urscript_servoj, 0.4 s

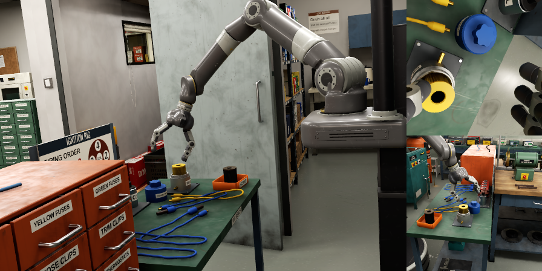R joints 33 48 18 87 4 39 -69, 738 -148 175, 35 24 -91, 81 40 42, 105, tips 0 -66 176, 30 63 178, 0 62 178, -30 62 178. Torso joints 860. Base. Camera -45 1403 502, 37 -91 -16, -93 -36 -9
servoj([0.5737, 0.8299, 0.3184, 1.5222, 0.0637, 0.6728, -1.2119])
rq_move(79)
set_thumb([0.000, -0.066, 0.176])
set_index([0.030, 0.063, 0.178])
set_middle([0.000, 0.062, 0.178])
set_ring([-0.030, 0.062, 0.178])
set_torso([0.860])
set_base([0.000, 0.000, 0.0000])

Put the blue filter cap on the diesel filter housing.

servoj([0.4225, 0.8749, 0.3191, 1.3810, -0.3016, 0.8545, -1.6047])
rq_move(86)
set_thumb([0.000, -0.063, 0.176])
set_index([0.030, 0.060, 0.178])
set_middle([0.000, 0.061, 0.178])
set_ring([-0.030, 0.060, 0.178])
